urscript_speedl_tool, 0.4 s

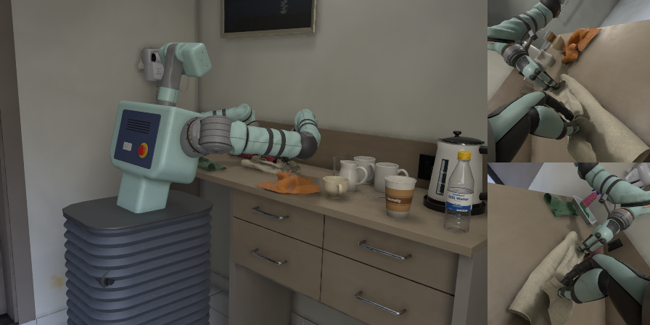R 184 368 1852, 8 99 7, -66 0 75, 0, tips 13 36 105, 17 49 105, 3 44 106. L 81 370 1960, 7 99 8, -71 0 70, 0, tips 15 -38 104, 18 -50 105, 3 -40 106. Base. Camera 1259, 0 20 98, 100 -2 0

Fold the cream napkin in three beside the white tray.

speedl(in_tool([0.010, -0.002, 0.028, 0.00, 0.03, 0.00]), a=5) # right
rq_move(255) # right
set_thumb([0.000, 0.000, 0.000]) # right
set_index([0.000, 0.000, 0.000]) # right
set_middle([0.000, 0.000, 0.000]) # right
speedl(in_tool([0.019, 0.002, 0.027, 0.00, 0.04, 0.00]), a=5) # left
rq_move(255) # left
set_thumb([0.000, 0.000, 0.000]) # left
set_index([0.000, 0.000, 0.000]) # left
set_middle([0.000, 0.000, 0.000]) # left
set_base([0.000, 0.000, 0.000])
